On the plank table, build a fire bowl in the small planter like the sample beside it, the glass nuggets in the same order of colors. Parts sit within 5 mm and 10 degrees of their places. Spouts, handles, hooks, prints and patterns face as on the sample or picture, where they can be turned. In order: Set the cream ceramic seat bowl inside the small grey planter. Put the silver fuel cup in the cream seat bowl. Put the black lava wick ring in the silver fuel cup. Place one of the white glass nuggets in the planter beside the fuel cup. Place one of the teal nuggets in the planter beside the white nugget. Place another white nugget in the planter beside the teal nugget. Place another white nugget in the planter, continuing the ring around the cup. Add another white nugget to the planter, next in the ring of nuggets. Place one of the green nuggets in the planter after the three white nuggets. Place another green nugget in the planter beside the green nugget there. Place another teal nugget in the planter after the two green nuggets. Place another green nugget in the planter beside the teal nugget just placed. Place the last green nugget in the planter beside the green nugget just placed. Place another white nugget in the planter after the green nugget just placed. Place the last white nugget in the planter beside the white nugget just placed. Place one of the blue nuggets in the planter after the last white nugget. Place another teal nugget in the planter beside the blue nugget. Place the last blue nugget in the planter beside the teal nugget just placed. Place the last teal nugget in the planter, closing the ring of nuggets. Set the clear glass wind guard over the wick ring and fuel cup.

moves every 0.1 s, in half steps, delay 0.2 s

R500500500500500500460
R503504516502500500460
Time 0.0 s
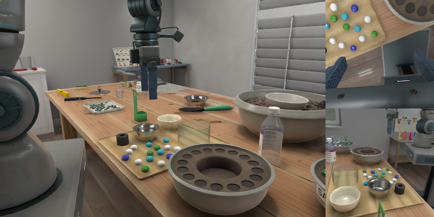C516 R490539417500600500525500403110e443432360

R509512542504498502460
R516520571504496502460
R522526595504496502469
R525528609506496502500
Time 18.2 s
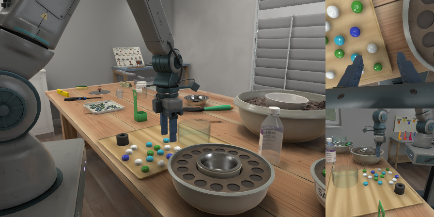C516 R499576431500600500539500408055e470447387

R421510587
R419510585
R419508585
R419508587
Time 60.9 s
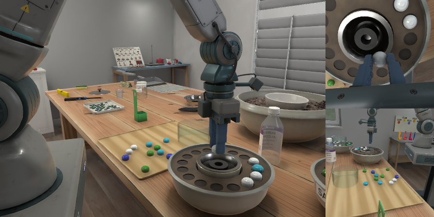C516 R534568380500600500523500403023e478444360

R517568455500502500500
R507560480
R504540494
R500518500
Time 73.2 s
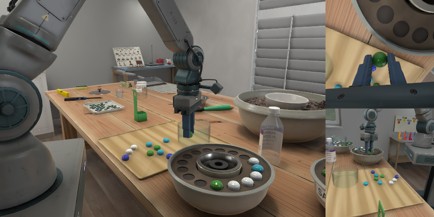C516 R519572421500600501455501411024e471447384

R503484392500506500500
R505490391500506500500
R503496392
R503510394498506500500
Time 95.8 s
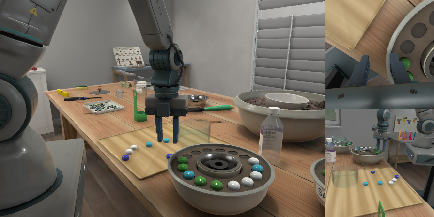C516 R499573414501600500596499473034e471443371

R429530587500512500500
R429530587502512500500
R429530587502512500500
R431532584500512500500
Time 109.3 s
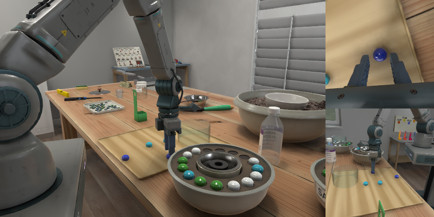C516 R504596442500600500529500404034e479463402

R500518500
hold
hold
R500500500
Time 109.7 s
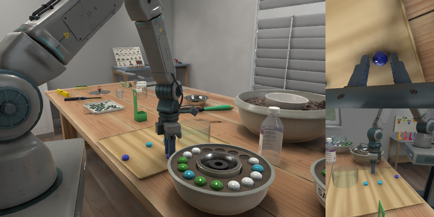C516 R504600442500600500529500404034e480466404

hold
R500500500500500500466
hold
hold
hold
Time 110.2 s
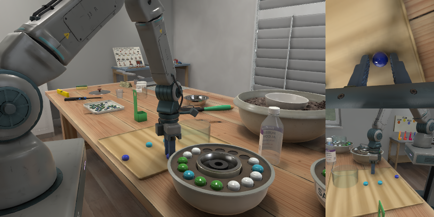C516 R504600442500600500529500404024e480466404

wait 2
R502478498
R504454496500502500500
R513428487e491456452
R526416474500504500500e492450440
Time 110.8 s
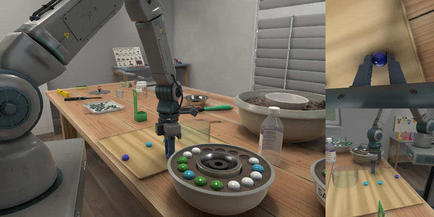C516 R504599442500600500529500404024e480465403

R544418459500504500500
R553428449500504500500
R562444440
R568454436500504500500
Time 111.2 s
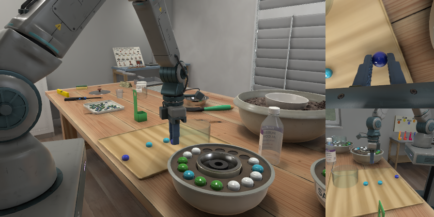C516 R509583437501600500526500404024e478455393

R572468431500504500500
R570484434500504500500
R557516446500504500500
R538544464498504500500
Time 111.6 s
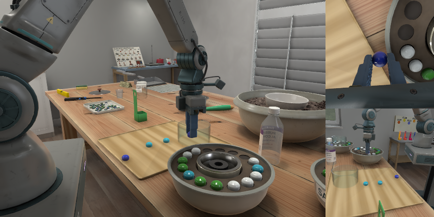C516 R525573423500600500524500403024e481451379

R519548483
R508534494
R500516498
hold
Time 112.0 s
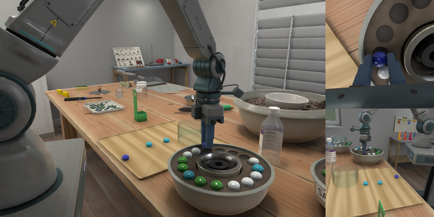C516 R532580416500600499522500402024e487455380

hold
R500500500
R500500500500500500510
hold
hold
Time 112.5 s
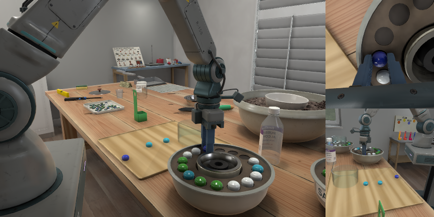C516 R532582416500600500522500402024e488456380

hold
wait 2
R496476504
R489452513500502500500
R468446536502504500500
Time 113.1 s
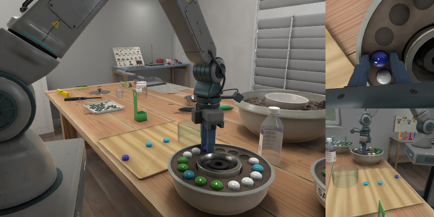C516 R531581416500600499522499402034e487455380

R444462562500504500500
R429486579500504500500
R423506583500504500500
R425522583500506502500
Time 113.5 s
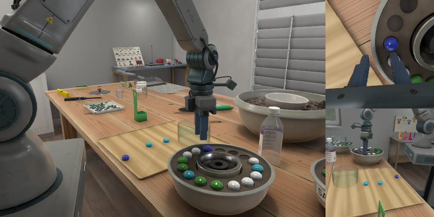C516 R526573423500600500520500402034e481451381

R425528583
R425530583500504500500
R425528581502504500500
R427530581502506500500
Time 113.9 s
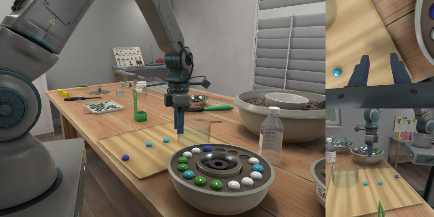C516 R508577442500600499516499401034e473454395

R427534581
R429544579500504500500
R436552570500504500500
R457560549500504500500
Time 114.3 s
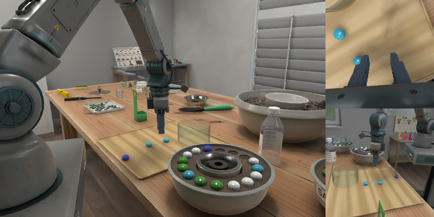C516 R493583459500600500513500401034e467460407

R476560528500504500500
R491538511
R496514502
R500500500502500500500
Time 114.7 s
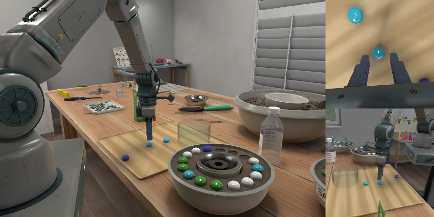C516 R485594468500600499510499401034e465467416

hold
hold
R500510498
R500520498
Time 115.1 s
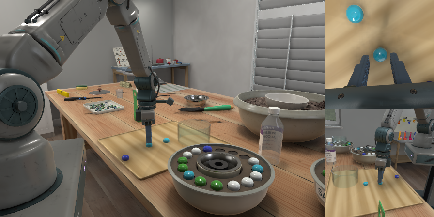C516 R484596468500600500510500400034e466468417

R500524500
R500518500
hold
hold
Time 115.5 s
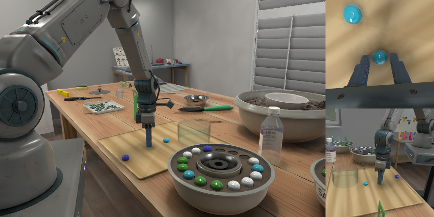C516 R484600468500600500510500400034e466471418

R500500500
hold
R500500500500500500466
hold
hold
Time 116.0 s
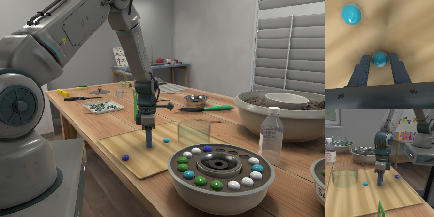C516 R484600468500600500510500400034e466471418

hold
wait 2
R502474498500502500500
R506446496500504500500
R519420483500506500500
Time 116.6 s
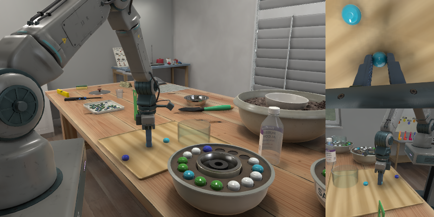C516 R485599468500600500509500400023e466470418

R532412468500508500500
R551416451500508500500
R564428440500508500500
R574442433498510500500
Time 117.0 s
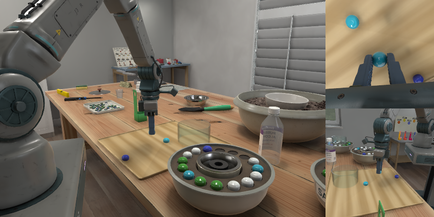C516 R489584464500600500505500400023e465462411

R576452429498510500500
R578462427500510500500
R582468425500508500500e531482446
R584474425500508500500
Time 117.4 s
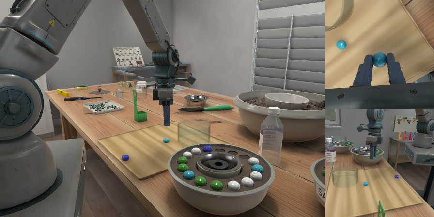C516 R506572448500600500498500400023e469452395

R583478423500508500500
R581484423500510500500
R583492423500510500500
R583508423498510500500
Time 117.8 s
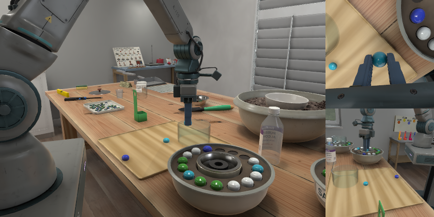C516 R523567432500600500491500400023e476450386

R578526427498508500500
R559552444500508500500
R538570466500508498500
R517564485500506498500
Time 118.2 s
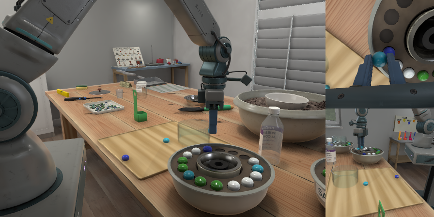C516 R537570419500600500486500401023e482452381

R506542496
R500520498
hold
hold
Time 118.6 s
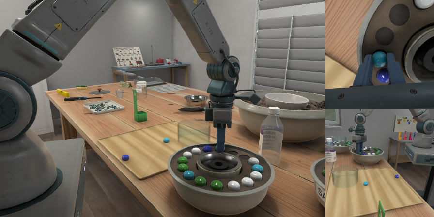C516 R541581416500600500483500402023e489459383

R500500500500500500511
hold
hold
hold
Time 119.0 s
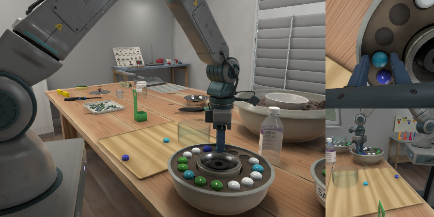C516 R541582415500600500483500402034e490459383

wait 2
R494476502500494500500
R484454505500488500500
R453450517500482500500
R422466527500476500500
R400488534500474500500
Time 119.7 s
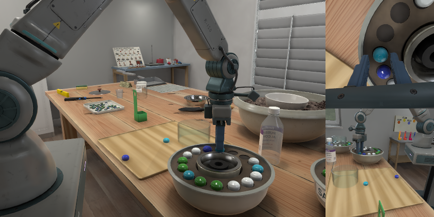C516 R539577416500600500486500401034e487456382

R396504534500474500500
R396514536500474502500
R396516536500474502500
R396514534500474500500
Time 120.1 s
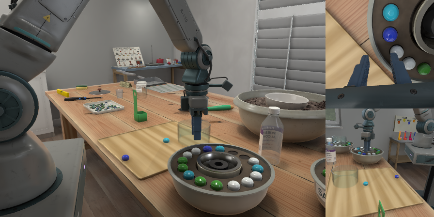C516 R521574422501600500504500400034e477450383

R396516534500474500500
R396516536500474500500
R396518536500476500500
R396522534500474500500
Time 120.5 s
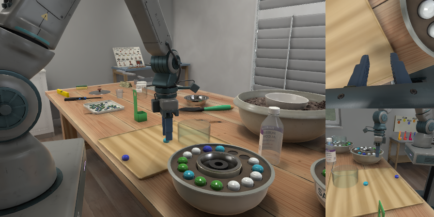C516 R500577430500600500523500403034e469447387

R400530534500474502500
R406544532500474502500
R418556529500474500500
R443564520500478500500
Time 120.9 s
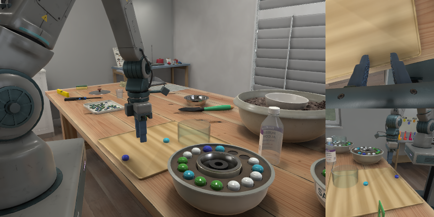C516 R476583438500600500542500409034e461449397

R471560510500480500500
R490538503
R496514500
hold
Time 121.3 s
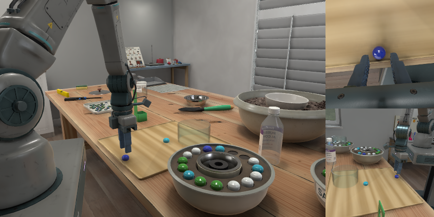C516 R466594441500600500555499416034e459455406

hold
R502510500
R500522498
R500524500
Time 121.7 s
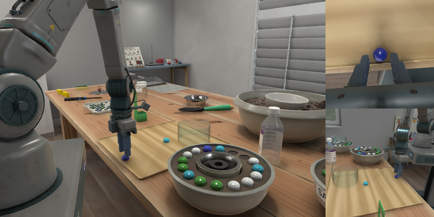C516 R466596441500600500556500417034e459456408

R500518500
hold
R500504500
R500500500
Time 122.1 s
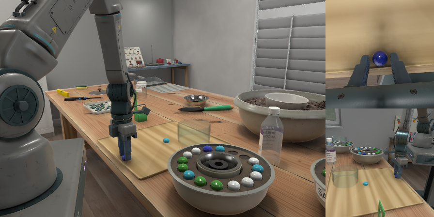C516 R466600441500600500556500417034e460459411

hold
R500498500500500500466
hold
R500500500
hold
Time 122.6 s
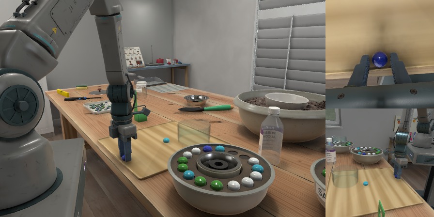C516 R466600441500600500556500417024e459459411

hold
hold
R504476498500504500500
R510450495500512500500
R533432488500522500500
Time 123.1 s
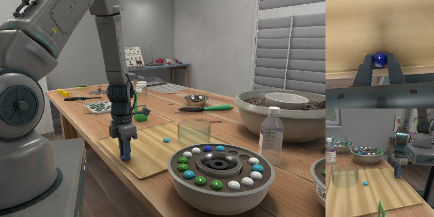C516 R466599441500600500555500417023e459458410

R561430478500528502500
R584438471500532502500
R594448466500532500500
R596458466500532500500
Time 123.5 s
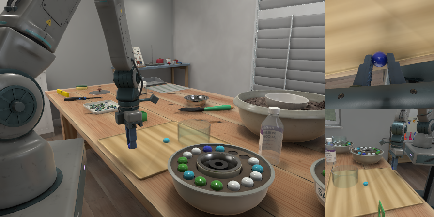C516 R474587438500600500542500409023e461451400

R600460466500532500500
R600462464500532500500
R600462464500532498500
R600464464500532498500e528498466
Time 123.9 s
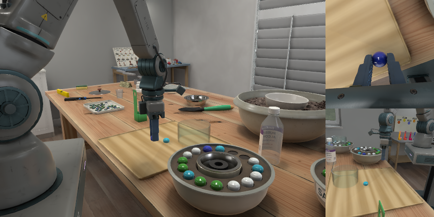C516 R497577430499600500517500401023e468447387

R600464464498532500500
R602468464500532500500
R600472466500530500500
R602478464500530500500
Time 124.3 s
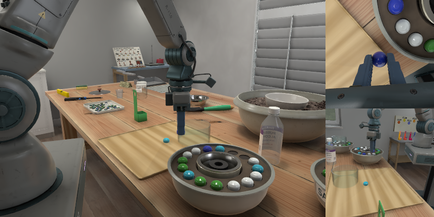C516 R518569423500600500494500400023e473447381

R604488464500532500500
R602506464500532500500
R594528466500532498500
R571554476500530498500
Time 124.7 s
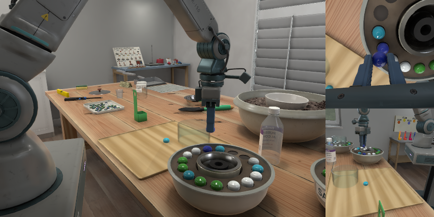C516 R539567415499600500472500404023e482452380

R541572485500528498500
R518564495500518500500
R506542498
R500518498
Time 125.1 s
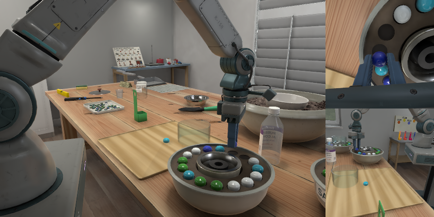C516 R549579412500600500454500411023e492461383

R498506500
hold
hold
R500500500500500500511
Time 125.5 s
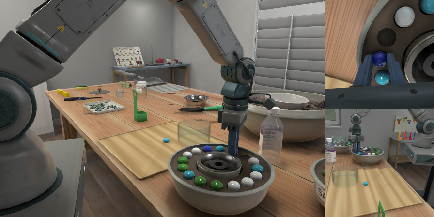C516 R549582412500600500454500411023e493462383

hold
hold
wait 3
R498478502
R493456510
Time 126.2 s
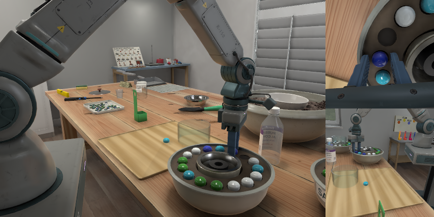C516 R549582412500600500454500411034e493462383

R474444534
R456450559
R443466578
R439482584500502500500
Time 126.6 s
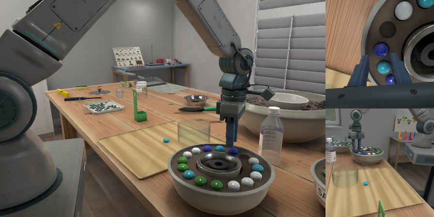C516 R547575414500600500454500411034e489458383

R437494586
R435498588
R435500588
R437504586
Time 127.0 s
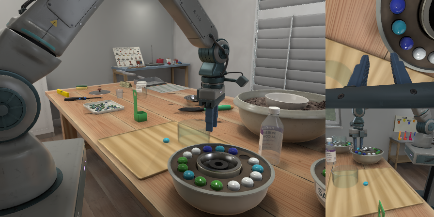C516 R533570433500600500453500412034e479456392

R437508586
R437512586
R439518586500502500500
R439526584
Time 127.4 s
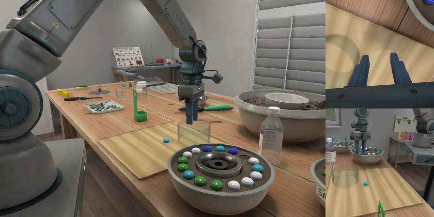C516 R520571452500600500453500412034e473458402

R441538580
R444550574
R456568563
R465578550
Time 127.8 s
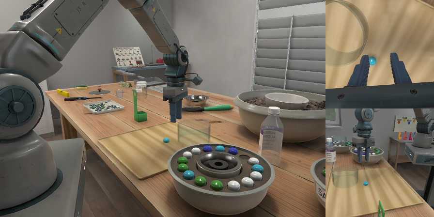C516 R509576467500600499452499412034e469464410

R478578529502502500500
R489564513
R498536504
R500512502
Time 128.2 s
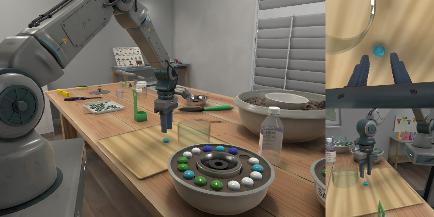C516 R501593477500600500452500412034e468476421

hold
hold
hold
R500512498
R500522498
